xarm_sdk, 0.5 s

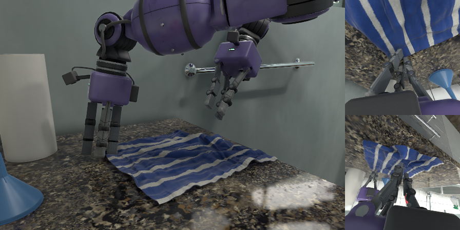R 431 384 1007, 16 62 -77, -96 28 2, 7. L 647 560 935, 16 16 -97, -71 71 0, 6. Camera 263 957 1129, 44 -87 -23, -89 -45 -3
right.set_servo_cartesian([431.3, 384.1, 1007.3, 178.7, 39.5, -106.9])
right.set_gripper_position(50)
left.set_servo_cartesian([647.0, 559.9, 934.6, -179.9, 12.9, -134.9])
left.set_gripper_position(37)

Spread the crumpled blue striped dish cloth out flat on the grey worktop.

right.set_servo_cartesian([494.6, 349.7, 1009.6, 179.8, 32.3, -118.2])
right.set_gripper_position(58)
left.set_servo_cartesian([646.4, 560.7, 930.5, -180.1, 13.1, -135.0])
left.set_gripper_position(42)
